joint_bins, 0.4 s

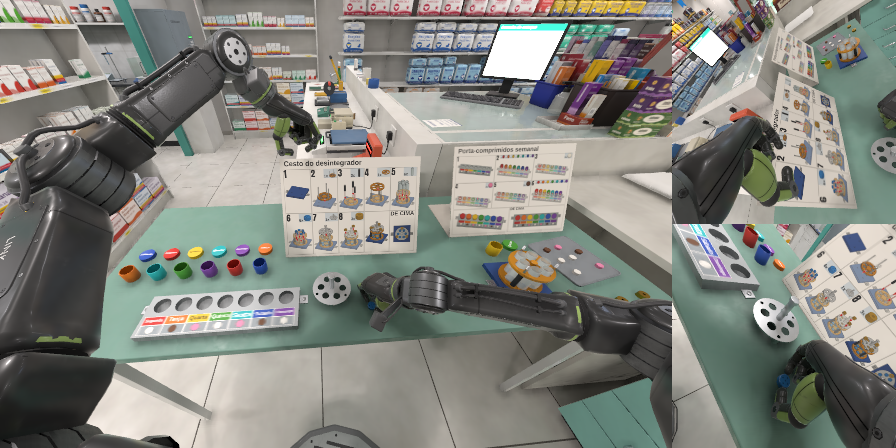R joints 73 35 -98 115 43 -52 48, 424 -20 -2, 0 0 -100, 70 71 0, 11, tips 17 28 107, 17 66 108, 6 44 74, -10 40 66, -21 39 59. L joints 105 37 -79 63 106 -78 -22, 603 201 321, 0 -1 -100, -64 77 0, 16, tips 17 -25 107, 17 -69 108, 7 -44 74, -10 -41 66, -21 -39 60. Torso joints 453. Base. Camera 107 17 551, 74 14 -66, 19 -98 0

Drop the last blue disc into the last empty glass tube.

128 128 128 128 128 128 128 15 129 130 128 128 126 129 128 127 128 128 128 129 128 128 129 128 128 128 128 128 128 128 44 128 128 128 128 128 128 128 128 128 128 128 128 128 128 128 128 128 128 128
